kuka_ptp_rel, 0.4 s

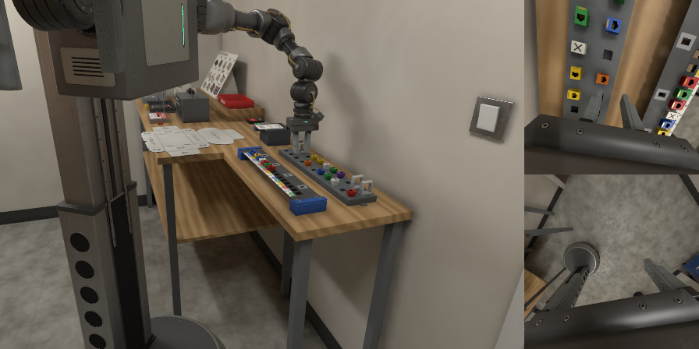R joints 4 131 -8 114 -68 36 116, 328 -560 448, 0 0 -100, 0 -100 0, 110. L joints 87 64 -122 107 -52 -10 -106, 410 443 77, 4 -6 -100, -82 -58 1, 32. Torso joints 915. Base. Camera 558 -823 479, -21 91 -37, 97 24 3

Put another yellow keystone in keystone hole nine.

R: PTP_REL {A1 0.26, A2 -0.04, A3 -0.17, A4 0.09, A5 -0.06, A6 -0.02, A7 -0.08}
L: PTP_REL {A1 -1.18, A2 -3.12, A3 -0.09, A4 -14.77, A5 -0.46, A6 6.88, A7 -8.71}
